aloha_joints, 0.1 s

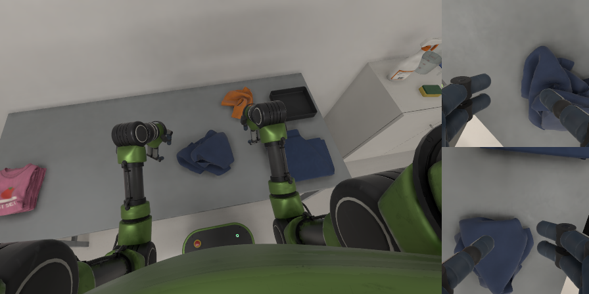R joints -1 -4 122 7 -78 170, 481 -199 232, -1 0 -100, -98 -21 1, 44, tips 0 -31 146, 12 30 147, -12 30 147. L joints -6 -3 118 20 -80 151, 481 146 218, 0 1 -100, 80 -61 -1, 51, tips 0 34 145, 12 -33 146, -12 -33 146. Torso joints 768. Base. Camera 94 -12 952, 44 -8 -90, -18 -98 0
[-0.097, -0.051, 2.055, 0.346, -1.397, 2.634, 0.40, 0.000, 0.034, 0.145, 0.012, -0.033, 0.146, -0.012, -0.033, 0.146, -0.023, -0.073, 2.122, 0.123, -1.367, 2.968, 0.35, 0.000, -0.031, 0.146, 0.012, 0.030, 0.147, -0.012, 0.030, 0.147, 0.768, 0.000, 0.000, 0.000]

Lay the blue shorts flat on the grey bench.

[-0.130, -0.036, 1.998, 0.433, -1.407, 2.499, 0.42, 0.000, 0.035, 0.145, 0.012, -0.035, 0.146, -0.012, -0.034, 0.146, -0.023, -0.073, 2.122, 0.124, -1.367, 2.968, 0.35, 0.000, -0.030, 0.146, 0.012, 0.030, 0.147, -0.012, 0.030, 0.147, 0.768, 0.000, 0.000, 0.000]
